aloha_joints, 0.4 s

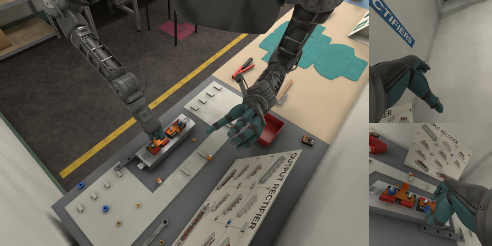R joints 36 65 -86 122 35 -24 21, 333 -137 79, -1 12 -99, 58 81 9, 16, tips 17 25 106, 17 69 108, 6 43 75, -10 40 66. L joints -25 3 -15 134 35 0 4, 460 93 395, 77 -62 -15, -50 -44 -75, 96, tips 15 12 123, 21 -106 124, 4 -106 125, -13 -107 122. Torso joints 487. Base. Camera 745 87 805, -56 -16 -81, -30 95 3
[-0.431, 0.054, -0.258, 2.341, 0.617, -0.007, 0.077, 1.00, 0.015, 0.012, 0.123, 0.021, -0.106, 0.124, 0.004, -0.106, 0.125, -0.013, -0.107, 0.122, 0.633, 1.138, -1.499, 2.124, 0.606, -0.419, 0.360, 0.16, 0.017, 0.025, 0.106, 0.017, 0.069, 0.108, 0.006, 0.043, 0.075, -0.010, 0.040, 0.066, 0.487, 0.000, 0.000, 0.000]

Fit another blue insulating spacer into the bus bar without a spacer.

[-0.431, 0.054, -0.258, 2.341, 0.617, -0.007, 0.077, 1.00, 0.015, 0.012, 0.123, 0.021, -0.106, 0.124, 0.004, -0.106, 0.125, -0.013, -0.107, 0.122, 0.612, 1.115, -1.501, 2.082, 0.588, -0.395, 0.359, 0.16, 0.017, 0.024, 0.107, 0.017, 0.068, 0.107, 0.006, 0.044, 0.074, -0.010, 0.040, 0.066, 0.487, 0.000, 0.000, 0.000]
